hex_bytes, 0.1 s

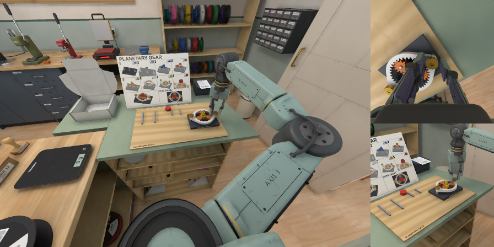R 163 417 516, 0 100 0, 89 0 -45, 30. Camera 491, 0 70 71, 100 0 0

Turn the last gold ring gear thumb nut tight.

7F87FD8027FA8047E3BED
